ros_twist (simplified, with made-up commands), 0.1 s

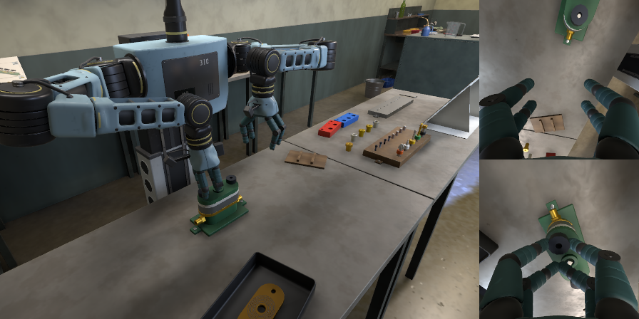R 329 -130 117, 4 10 -99, -92 39 0, 21, tips 19 -19 130, 19 19 131, -19 4 127, -19 -6 127. L 329 72 190, 0 0 -100, -97 -25 -1, 69, tips 18 43 131, 19 -42 131, -19 -43 131, -19 42 131. Base. Camera 834 -503 554, -63 60 -49, 70 72 -2

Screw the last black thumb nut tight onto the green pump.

right_twist: {linear: {x: 0.026, y: -0.030, z: 0.000}, angular: {x: -0.04, y: -0.01, z: -2.20}}
right_gripper: {position: 0.007}
right_thumb: {thumb_x: 0.000, thumb_y: 0.000, thumb_z: 0.000}
right_index: {index_x: 0.000, index_y: 0.000, index_z: 0.000}
right_middle: {middle_x: 0.000, middle_y: 0.000, middle_z: 0.000}
right_ring: {ring_x: 0.000, ring_y: 0.000, ring_z: 0.000}
left_twist: {linear: {x: 0.000, y: 0.000, z: 0.000}, angular: {x: 0.00, y: 0.00, z: 0.00}}
left_gripper: {position: 0.069}
left_thumb: {thumb_x: 0.000, thumb_y: 0.000, thumb_z: 0.000}
left_index: {index_x: 0.000, index_y: 0.000, index_z: 0.000}
left_middle: {middle_x: 0.000, middle_y: 0.000, middle_z: 0.000}
left_ring: {ring_x: 0.000, ring_y: 0.000, ring_z: 0.000}
cmd_vel: {linear: {x: 0.000, y: 0.000}, angular: {z: 0.00}}
